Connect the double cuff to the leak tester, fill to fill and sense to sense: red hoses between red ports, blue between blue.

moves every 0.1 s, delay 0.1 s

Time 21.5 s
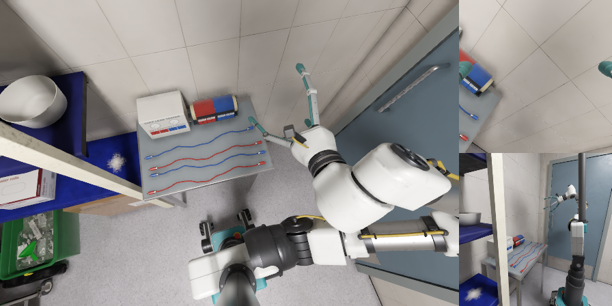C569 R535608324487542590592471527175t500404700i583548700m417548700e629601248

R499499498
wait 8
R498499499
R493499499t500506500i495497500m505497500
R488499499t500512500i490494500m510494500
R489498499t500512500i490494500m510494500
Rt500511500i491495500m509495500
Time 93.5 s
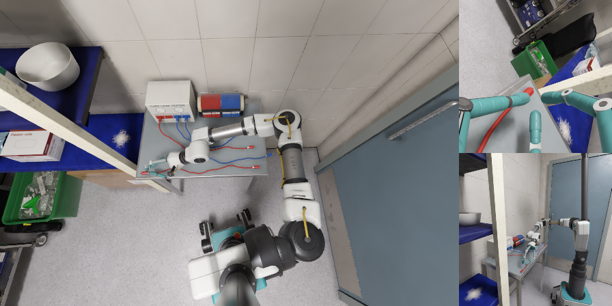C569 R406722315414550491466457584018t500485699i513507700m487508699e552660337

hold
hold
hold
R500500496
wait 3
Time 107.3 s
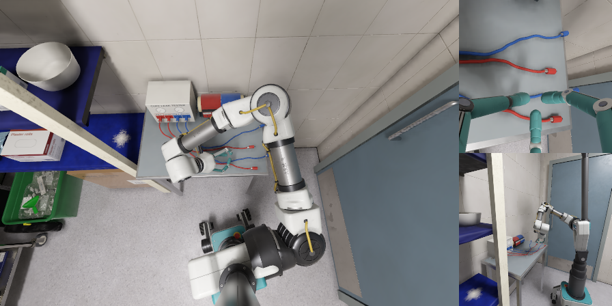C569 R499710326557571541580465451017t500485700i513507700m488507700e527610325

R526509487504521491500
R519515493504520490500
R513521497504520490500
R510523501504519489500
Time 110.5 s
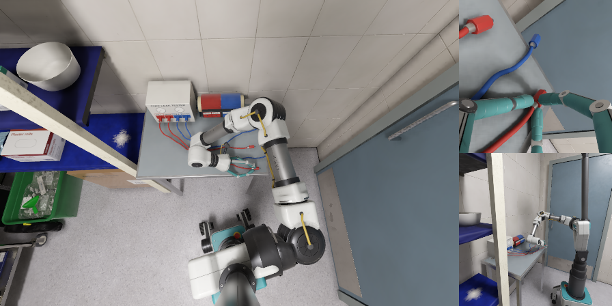C569 R528733319587550499524456413008t500491698i510505699m492507699e529636334

R500501498t500505499
R499498498
R497494498e499495499
R495487498e499490498
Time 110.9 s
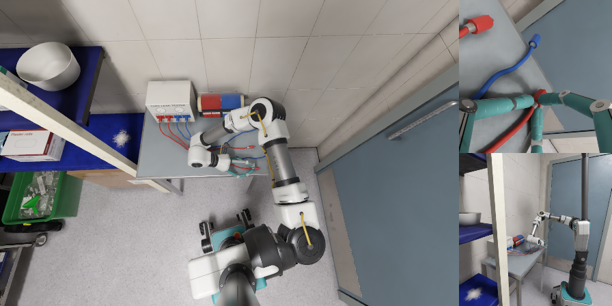C569 R528733319587550499524456413007t500491699i510505699m492507699e529636334

R494479499e500485497
R493473499e500482496
R493472499e501482496
R495479499e501487497
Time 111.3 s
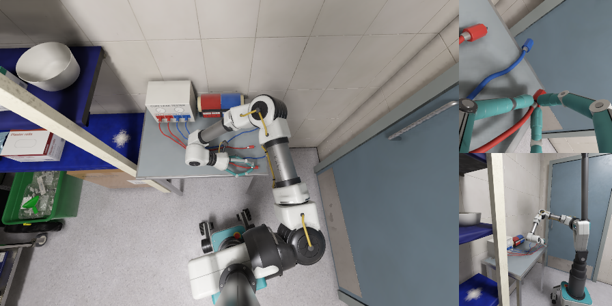C569 R525725319586550499524456413007t500490699i509505699m492506699e529630332

Re502494499
hold
R499498499
hold
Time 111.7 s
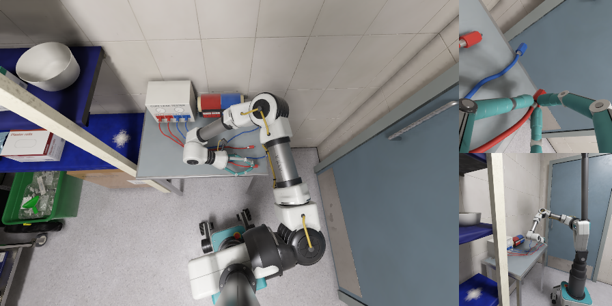C569 R525722319586550499524456413007t500490699i508505699m492506699e529628332

hold
R498499502500498500500
R496500506500494500500
R494500512501488500500
R492499517501483500500
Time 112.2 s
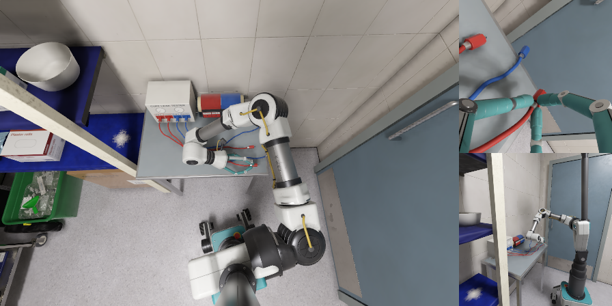C569 R524722320586550502527456414007t500490699i508505699m492506699e528628332

R491499522501479500500
R491499524500477500500
R490500525500477500500
R489500526500476500500
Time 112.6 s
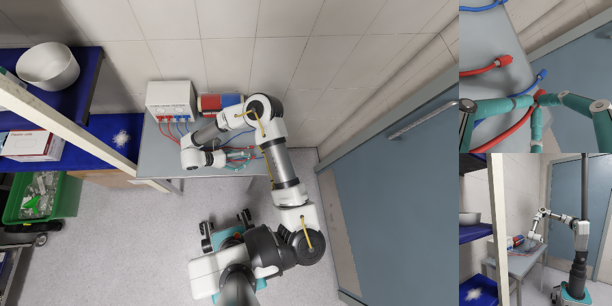C569 R521722330583550523547457423007t500490699i508505699m492506699e524625330

R486499526500476500500
R483498527500476500500
R479498527501476500500
R476497527501476500500
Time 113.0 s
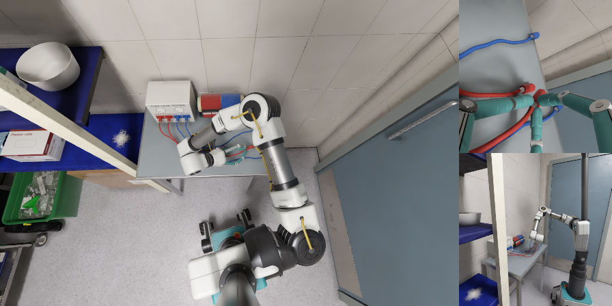C569 R516722341574550545566456439007t500490699i509505699m492506699e521622328

R473497526501476500500
R471496525500476500500
R468497522500476500500
R464496520500476500500
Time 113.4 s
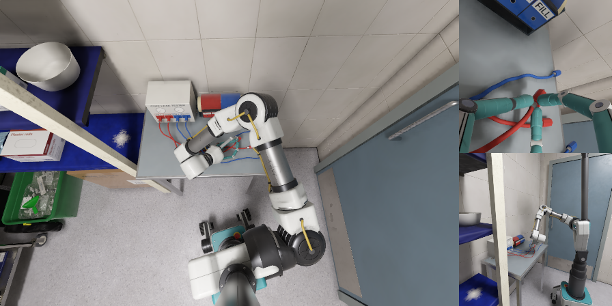C569 R504722353556550566582457463007t500490699i509505699m492506699e517617325

R462495517500476500500
R461495516500476500500e494487492
R461494513500476500500e495487492
R461494511500476500500e496487492
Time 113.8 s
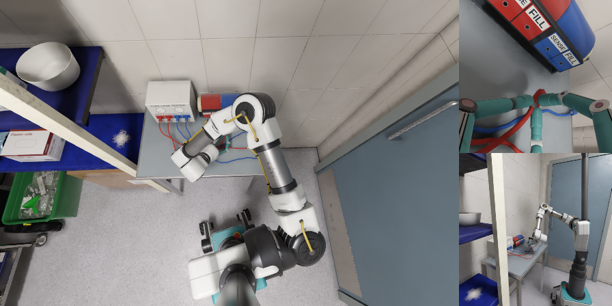C569 R492721359539550578589456484007t500490699i509505699m492506699e515615323

R462494507500476500500
R463493507501476501500
R468495508500478501500
R474497511500480500500
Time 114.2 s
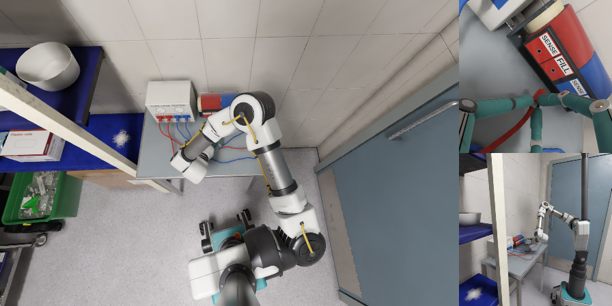C569 R478719363515550585590456509007t500490699i509504699m492506699e514610320

R484499512500484500500
R491501511500489500500e514503507
Re512504507
hold
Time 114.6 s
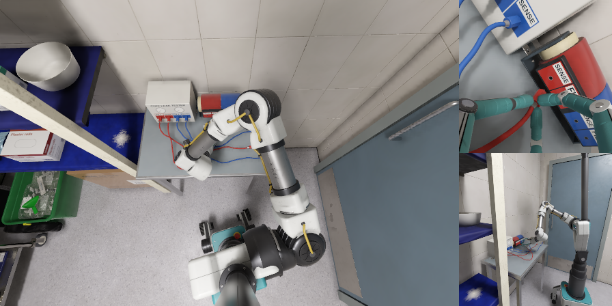C569 R471719367500550587586457525007t500490699i509505699m492506699e518609321

R500499500500499500500
hold
hold
hold
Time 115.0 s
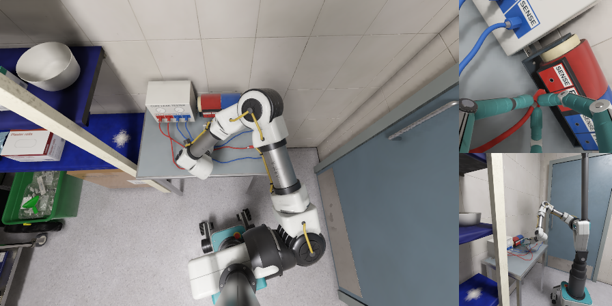C569 R471719368499550587586457526007t500490699i509505699m492506699e519609322

R499499504e506506505
R499498509e513509509
R499498516499501500500e521512513
R499498520498501500500
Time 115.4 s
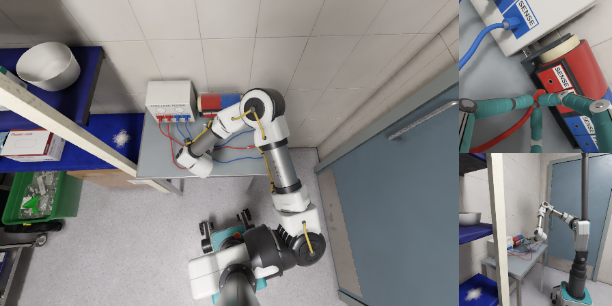C569 R471719370499550587586457526007t500490699i508505699m492506699e521610323

R499498519
R499499515
R499498511
R500498510
